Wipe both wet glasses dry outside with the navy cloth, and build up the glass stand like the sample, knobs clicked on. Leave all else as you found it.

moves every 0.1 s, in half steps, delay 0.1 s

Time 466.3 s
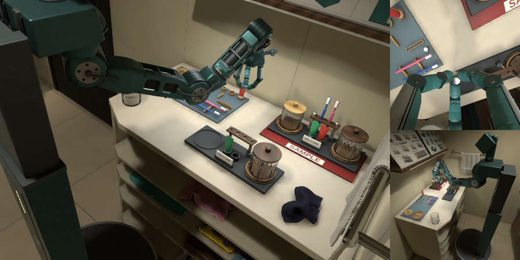C539 R557653504500600500489500401011t500488651i512507651m487507651e508638467

R501500499i464485471m535484472
Ri464485471m535484472
Ri464485471m535484472
Ri464485470m535484472
Ri464485470m535484472
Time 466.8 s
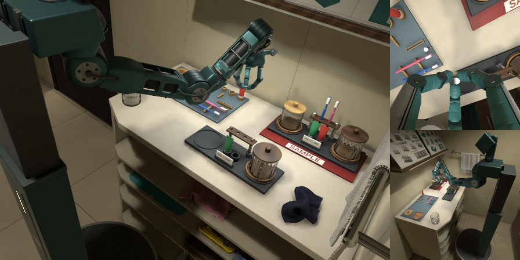C539 R557653504500600500489500401011t500488651i512507651m487507651e508638467

Ri464485470m535484472
Ri464485470m535484472
Ri464485470m535484472
Ri464485470m535484472
Ri464485470m535484472
R500502500i464485470m535484472e499498499
Ri464485470m535484472e496496499
Rt500523486i464485470m535484472e494492497
Ri464485470m535484472e491490497
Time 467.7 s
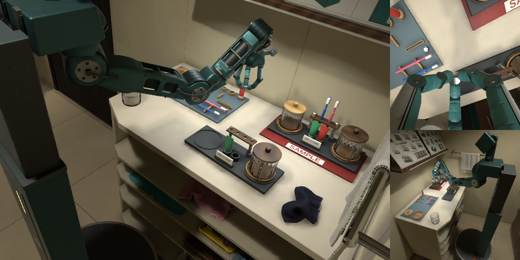C539 R557654504500600500489500401011t500488651i512507651m487507651e507637467

Ri464485470m534484472e490488496
Ri464485470m534484472e490488496
Ri464485470m535484472e490486496
Ri464485470m535484472e489484495
Ri464485470m535484472e489482495
